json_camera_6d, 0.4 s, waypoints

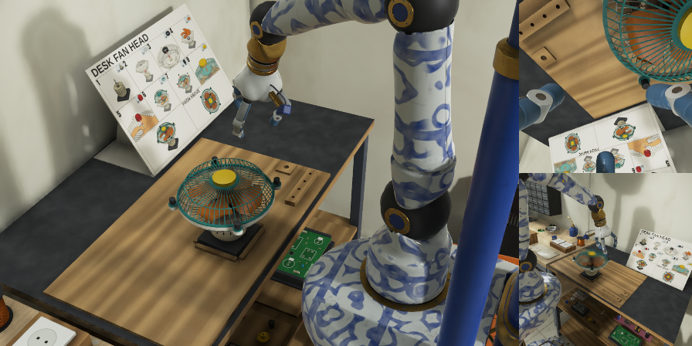R -17 -112 1306, -15 60 79, -99 -7 -13, 77, tips 0 -47 147, 40 23 147, -40 23 147. Base. Camera 960, -4 -79 -61
{"arm": {"position": [-0.017, -0.112, 1.306], "rotation": [0.024, 0.800, -0.600, -0.989, -0.069, -0.133], "gripper": 0.077, "thumb": [0.000, -0.047, 0.147], "index": [0.040, 0.023, 0.147], "middle": [-0.040, 0.023, 0.147]}, "base": [0.000, 0.000, 0.000]}

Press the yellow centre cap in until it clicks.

{"arm": {"position": [0.007, -0.153, 1.327], "rotation": [-0.016, 0.902, -0.432, -0.965, -0.128, -0.231], "gripper": 0.080, "thumb": [0.000, -0.047, 0.147], "index": [0.041, 0.024, 0.147], "middle": [-0.042, 0.024, 0.147]}, "base": [0.000, 0.000, 0.000]}
